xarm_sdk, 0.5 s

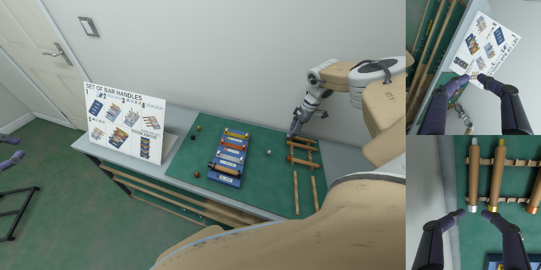R 342 -653 869, 0 0 -100, -69 72 0, 29, tips 0 -24 146, 0 22 146. L 462 271 1131, 55 -51 -67, 77 0 64, 14, tips 0 16 146, 0 -15 147. Base. Head -26 49. Camera 89 -35 1410, 59 -29 -75, -44 -90 0
right.set_servo_cartesian([342.5, -652.9, 868.7, 179.7, -0.1, -136.2])
right.set_gripper_position(199)
right.move_thumb(0.0, -23.7, 145.9)
right.move_index(0.0, 22.4, 146.3)
left.set_servo_cartesian([462.4, 271.0, 1130.5, 136.4, 22.9, 69.5])
left.set_gripper_position(93)
left.move_thumb(0.0, 15.6, 145.8)
left.move_index(0.0, -14.8, 146.7)
base.move(0.0, 0.0, 0.0)
head.move(-25.9, 48.7)

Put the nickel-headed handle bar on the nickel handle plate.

right.set_servo_cartesian([344.4, -652.5, 850.5, 180.1, 0.1, -135.7])
right.move_index(0.0, 22.5, 146.3)
left.set_servo_cartesian([462.4, 270.8, 1130.5, 136.3, 22.9, 69.5])
left.set_gripper_position(92)
left.move_thumb(0.0, 15.7, 145.8)
left.move_index(0.0, -14.6, 146.9)
